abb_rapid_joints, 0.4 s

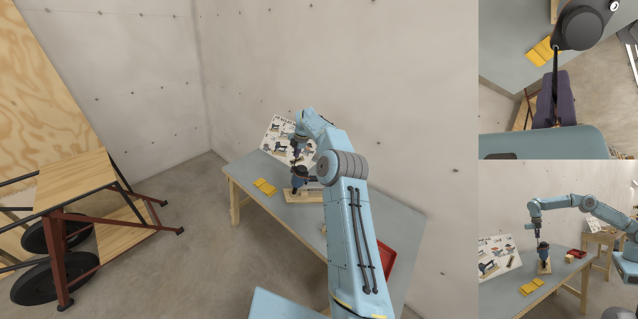R joints -10 56 12 42 -41 100 -139, 720 163 1095, -1 0 -100, -81 -59 1, 4. Torso joints 583. Camera 20 214 1582, 73 27 -63, 34 -94 0
MoveAbsJ [-9.9,55.8,12.1,42.4,-40.9,100.3,-139.0], vmax, fine, tool0;
g_MoveTo 4.2;
Set_torso [582.8];

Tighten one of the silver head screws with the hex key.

MoveAbsJ [-9.5,55.6,12.8,43.7,-41.1,98.9,-142.3], vmax, fine, tool0;
g_MoveTo 0.0;
